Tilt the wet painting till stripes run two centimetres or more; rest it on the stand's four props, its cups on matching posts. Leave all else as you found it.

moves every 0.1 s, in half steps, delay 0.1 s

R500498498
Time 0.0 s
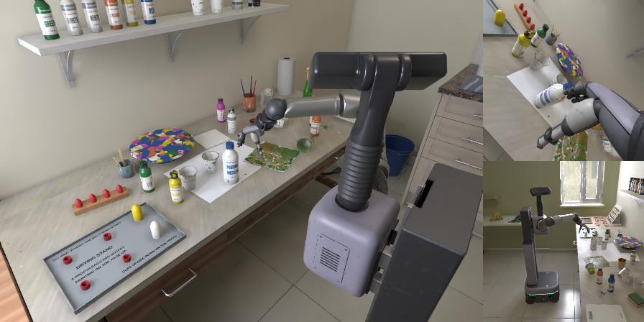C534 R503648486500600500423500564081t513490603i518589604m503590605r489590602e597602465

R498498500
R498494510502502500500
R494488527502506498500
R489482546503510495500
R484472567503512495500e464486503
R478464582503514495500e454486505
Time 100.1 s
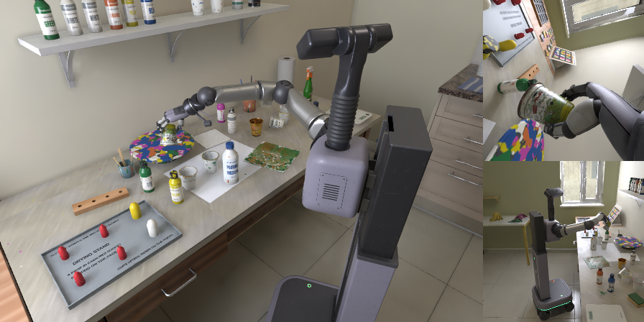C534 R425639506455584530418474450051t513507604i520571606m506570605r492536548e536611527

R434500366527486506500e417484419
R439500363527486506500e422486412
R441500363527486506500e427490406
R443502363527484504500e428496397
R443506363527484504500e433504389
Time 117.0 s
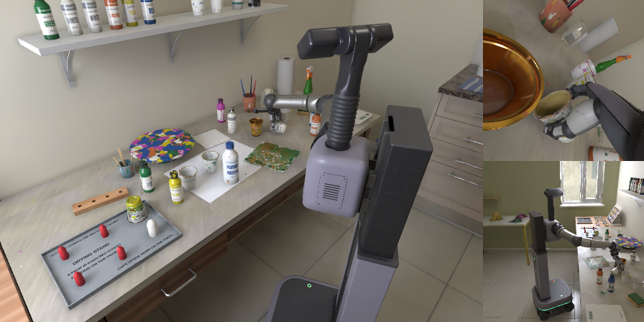C534 R540688610510599498529498596060t513507604i520580606m505577605r492535549e585631538

Rt500498500i500502500m500502500
Rt500497500i500503500m500504500
Rt500496500i500504500m500504500
Rt500485499i500506499m500510500r500499503
Rr500499504
Ri500503499r500499505
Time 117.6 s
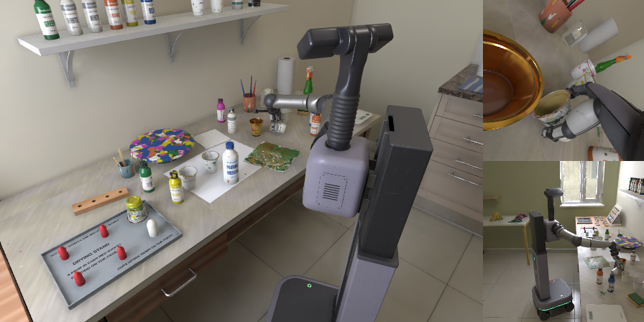C534 R540688610510599499529498596073t513499605i520586605m505584606r492535550e585631538

hold
Rr500500502
hold
Rr500500501
hold
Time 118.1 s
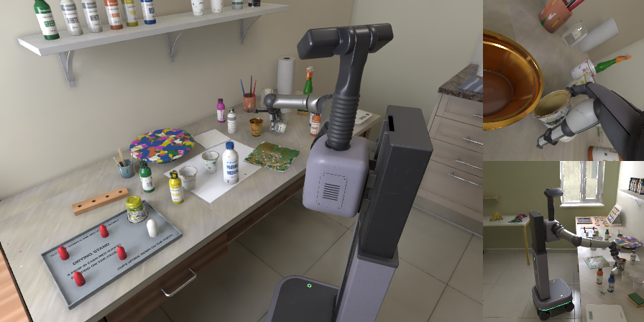C534 R540688610510599499529498596081t513490603i520589604m506589605r492534555e585631538

R500496498
R504496497503502504500
R509496495503504510500
R521496493507506521500
R531496491509506531500
R535498491512506539500
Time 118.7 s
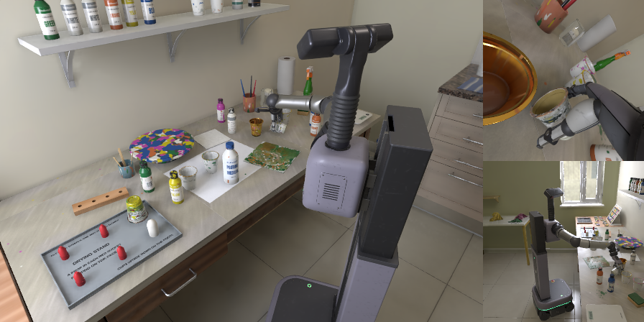C534 R541687609503600501531498595081t513490603i520589604m506589605r492534555e589632538

R531498489512506543500
R525498490515504544500
R521498491515504544500
R517500491517502544500
R515500494517502544500
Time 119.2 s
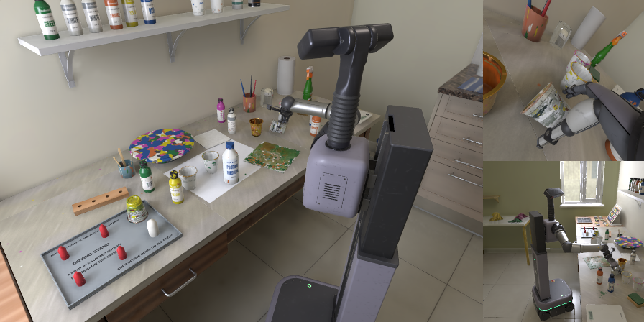C534 R546687608473596511535499594081t513490603i520589604m506589605r492534555e605640531

R513502494517500544500
R513502494515500544500
R513502492517500544500
R511504494517500544500
R509502495517500544500
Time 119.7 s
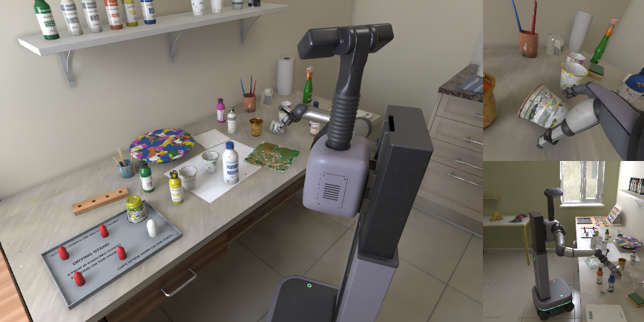C534 R548687607445581521536500593081t513490603i520589604m505589605r492534555e615648522

R507504495514500540500
R505502495510500529500
hold
R500500498503500506500
hold
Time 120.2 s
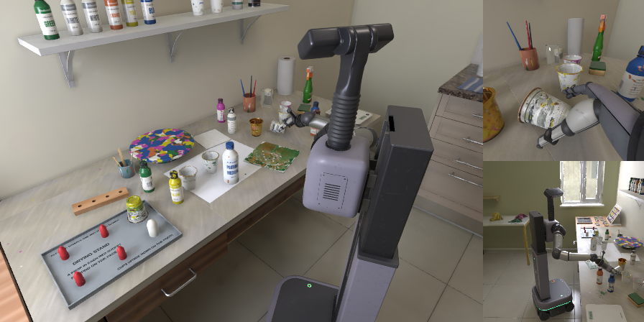C534 R549687607429565527536500593081t513490603i520589604m505589605r492534555e620656514

hold
hold
R500504500500498500500t500504501i500494501m500495500
R498508502500496500500
R499514504500492500500t500504501m500495500
R499514504500492500500t500505501i500498500m500499500
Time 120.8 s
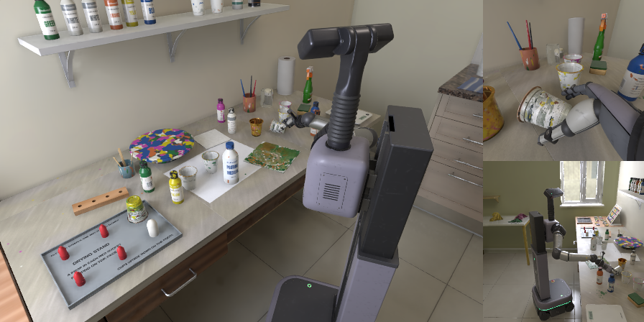C534 R549689607428564526534500594079t513493604i520583605m505585605r492534555e620656514

Rt500510502i499496501m500498501r500500498
R498504500t500501500i500501500m500499500r499500500
hold
Rt499499499i500498500m500497500r500500501
Rt500510500i500489500m500489500
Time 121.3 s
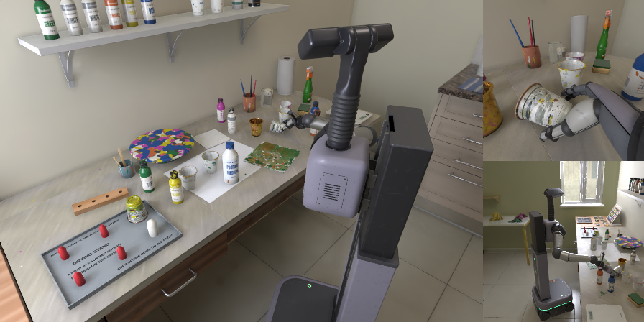C534 R549690608427564524532500595074t513497605i520583606m505583605r491534555e619655515

Rt500511500m500489500
Rt500510500i500490500m500489500
Rt500509500i500496500m500495500
Rt500498500i500501500m500495500
Rt500500499i500500499m500499500
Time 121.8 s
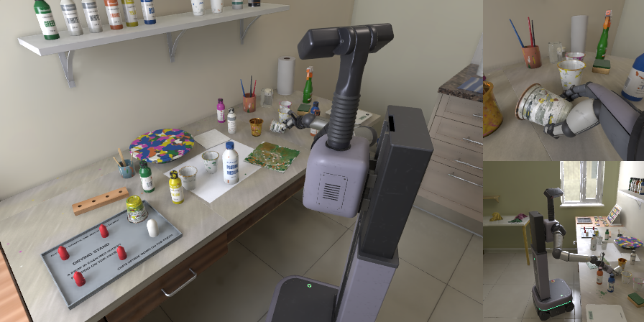C534 R549690608427564524532500595051t513508605i520571606m505570606r492534555e619655515

Rt500505500i500497500m500497499r500500498
Rt500508500
Rt500509500i500496500m500495499r500500497
hold
Rr500500498
Rr500500498
Rr500500498
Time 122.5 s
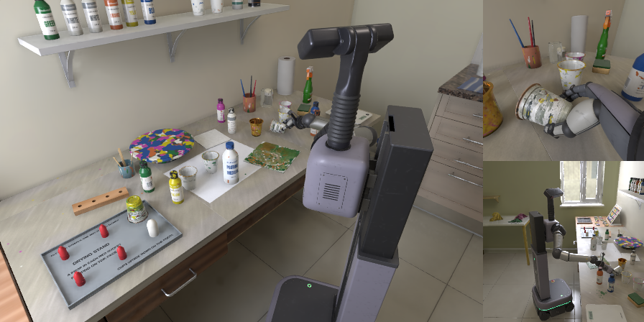C534 R549690608427564524532500595049t513508605i520570605m505569605r492534551e619655515

hold
Rr500501498
hold
R498500498
hold
Rr500501499
R498500498
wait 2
R498480498
R498458498502498498500
R498426498508494497500
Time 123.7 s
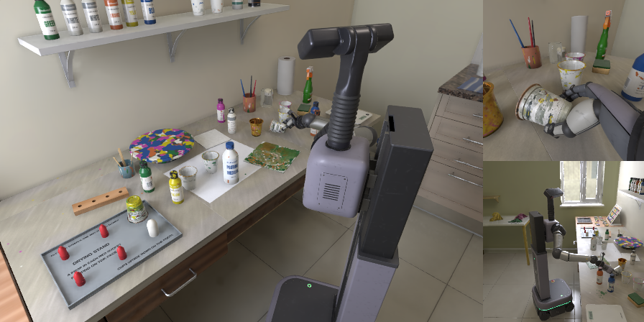C534 R549689608427564524532500595049t513508605i520570605m505569605r492536548e619655515

R498400498513488494500
R498378498519482491500
R496364499525476490500
R496358499527474490500
R493356497528474488500
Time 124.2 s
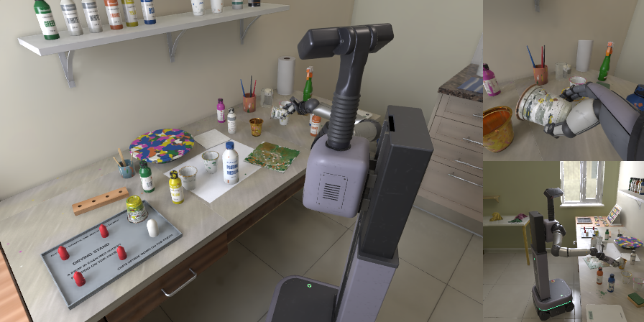C534 R549667608428565524521488597049t513508605i520570605m505569605r492536548e622648515

R487358492530472487500
R475362483532472487500
R453378471534470487500
R433398457534470487500
R409428443534468487500
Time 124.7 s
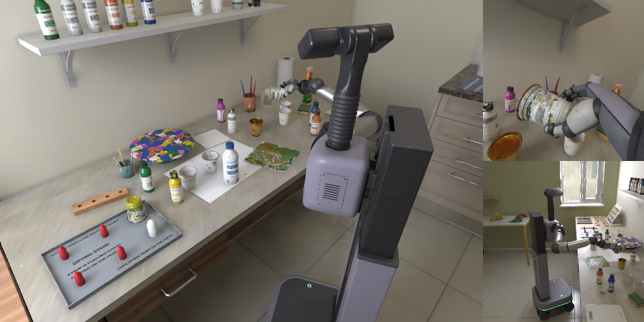C534 R544639605429567524499465594049t513508605i520570605m505569605r492536548e622641517

R393454433532470487500
R382476427530472487500
R377490423528474488500
R375496422528474488500t501507500i499496500
R375500422528474488500
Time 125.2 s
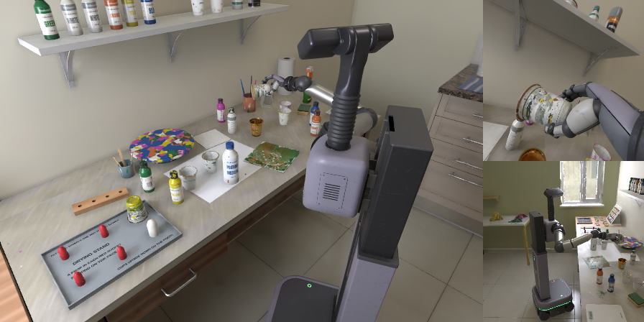C534 R522632591431568525477447581049t513508605i520570605m505569605r492536548e618639522

R375500422529472490500
R377500421529472490500
R377498421529472490500
R379498421528474488500
R380500417528474488500
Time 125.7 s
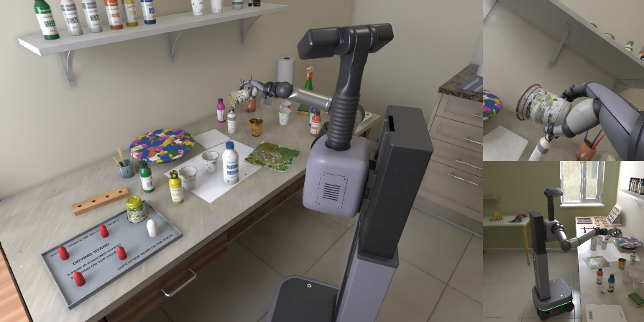C534 R497632575432568526458434562049t513508605i520570605m505569605r492536548e608637529

R384500414528474488500
R387498410528474488500
R391498405528472488500
R394498400528472488500
R398500396528472488500
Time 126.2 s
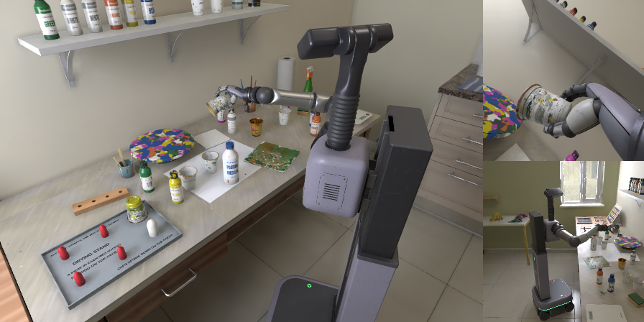C534 R473632557433569527442428538049t513508605i520570605m505569605r492536548e592631537

R403500393530472487500
R407500389530472487500e410478509
R414498385531472489500
R418498381529472490500
R425498376529472490500
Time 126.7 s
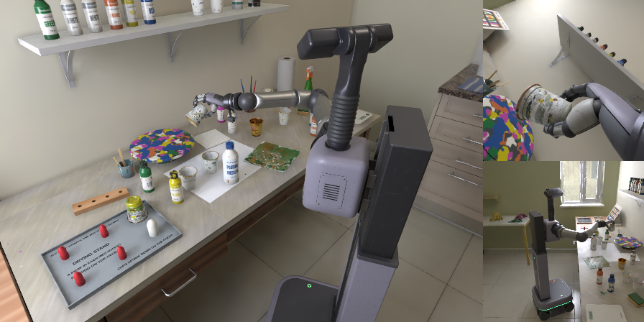C534 R453632535434569528430429510049t513508605i520570605m505569605r492536548e573625540

R430498371528472488500
R438498368530474487500
R444498367530474487500
R449500364530474487500
R455498363528472488500
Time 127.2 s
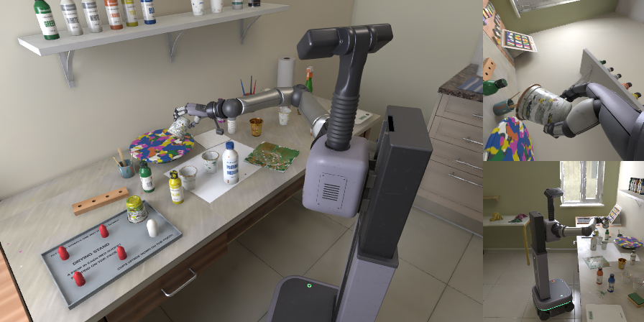C534 R439632509434569530425437481049t513508605i520570605m505569605r492536548e554619536

R463498360528472488500t499508500i500497500m500497500
R467498359529472490500
R471498357529474490500
R473498356529474490500e424462435
R475500356528474488500e424462426
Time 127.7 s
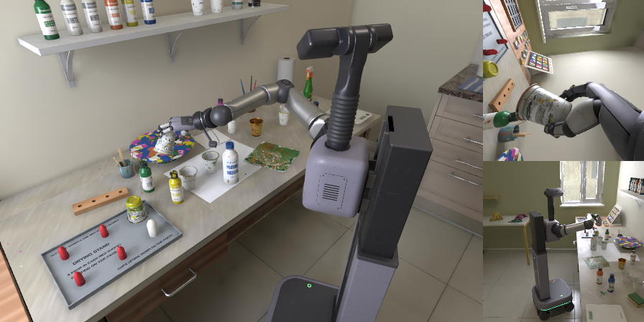C534 R431632480434568532427450455049t512508605i520570606m505569606r492536548e536610527

R475500356528474488500
R475500358528474488500
R475504358528474488500
R475518362528472488500
R477538370530470487500t501507499m500496499e445490401
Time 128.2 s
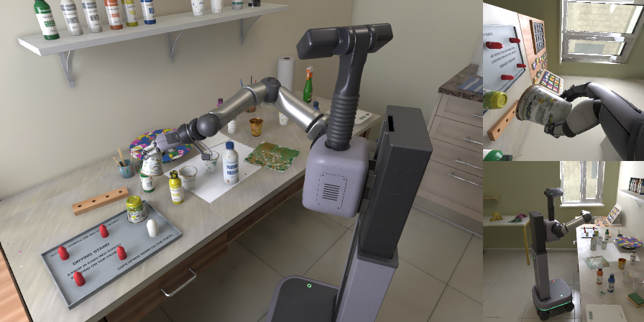C534 R426633451434567533433468433049t512508605i520570606m505569606r492536548e521602509

R480566392532468487500e451508414
R485592415534468487500e455524430
R492614445532470487500e462536451
R497622468530472487500
R500592486
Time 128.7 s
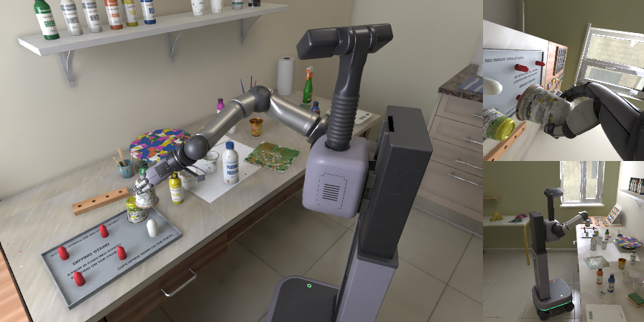C534 R422649432433566535448492415049t513508604i520570606m505569605r492536548e511603492

R501550496510490497500
R502516498
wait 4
R502498500
hold
R502496500
R502496500
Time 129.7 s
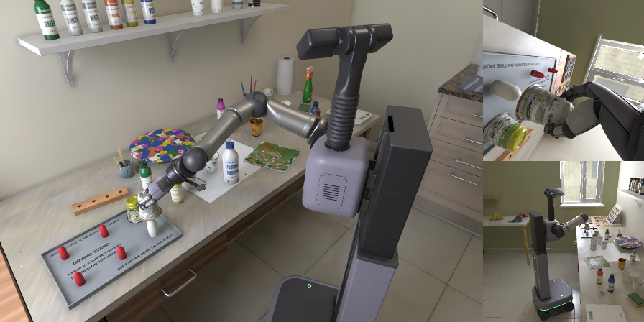C534 R422658431432565534454499411049t513508604i520570606m505569605r492536548e509607490

hold
hold
R502520500500500498500
R500542500497500496500
R500564500
R500572500
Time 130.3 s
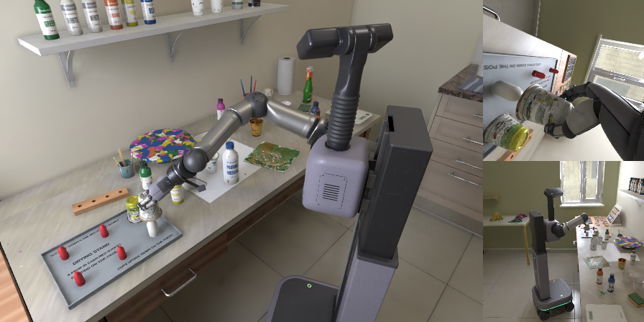C534 R422661431433566534454499411049t513508604i520570606m505569605r492536548e508608490

R500576500
R500576500
R500566500
R502554498
R502538498
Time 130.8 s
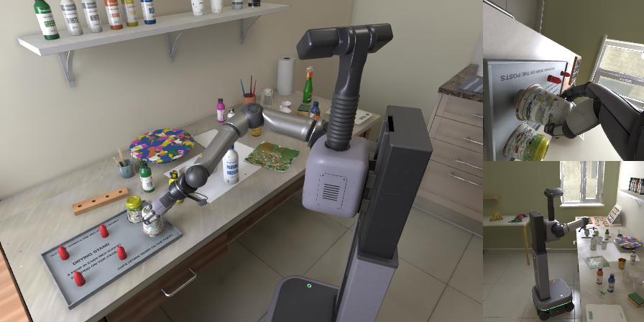C534 R422676431434567534454498411049t513508604i520570606m505569605r492536548e506618490

R502528498
hold
R502506500
hold
hold
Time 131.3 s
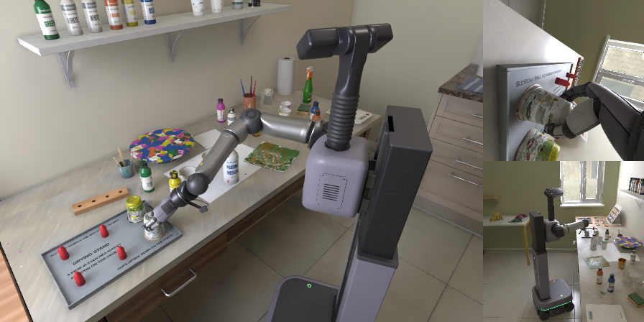C534 R422682431433567534454498411049t513508604i520570606m505569605r492536548e505622490

hold
Rt501505500i500497500m500497500
Rt500502500i500499500m500499500
Rt500499500i500501500m500501500
Rt500498500i500502500m500502500
Rt500497500i500503500m500503500
Rt500496500i500504500m500504500
Rt500489500i500512500m500512500r500499503
Rt500489500m500512500r500499504
Rr500499505
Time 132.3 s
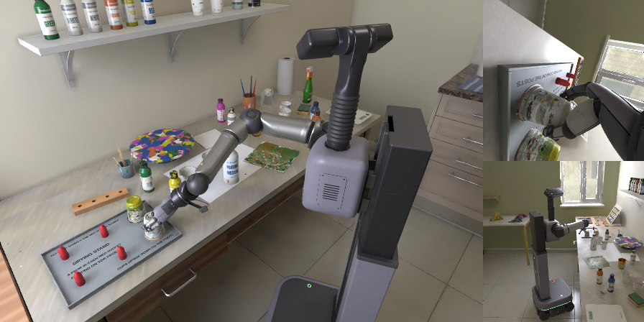C534 R422682431434567534454498411063t512502605i520577606m505576606r492535548e505622490

Rr500499504
Rr500499503
R502496498
R502494498r500500501
R502486498r500500501
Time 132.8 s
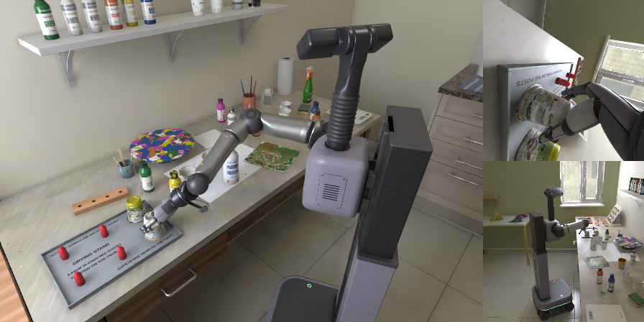C534 R422682431434567534454498411078t512494604i520584606m505584606r492534555e505622490

R500474498t500501500
R500456500e505476503
R500438500
R503414504495508497500
R502392514491516495500
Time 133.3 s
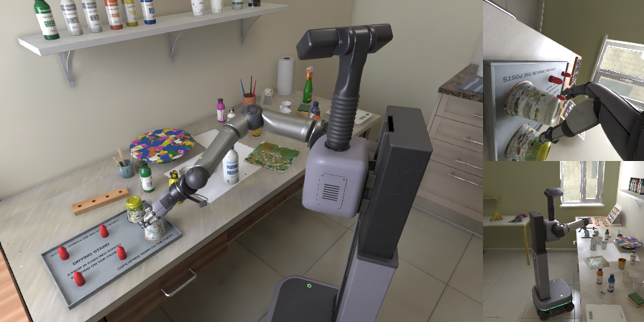C534 R422674431434567534454498411077t512495604i520584606m505584606r492534555e506619490

R506380538487524492500
R507384564482528490500
R512408593482530489500e543450556
R515436617482530489500e547470572
R518464633484530490500e548488580
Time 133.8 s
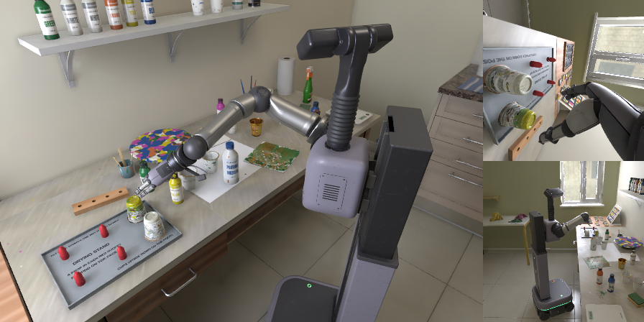C534 R423653443444574537438493422077t512495604i520584606m505584606r492534555e512604495

R519484639485528492500
R519494641487526492500
R521496640487524492500
R529496639486526490500e559508572
R536498636484526490500
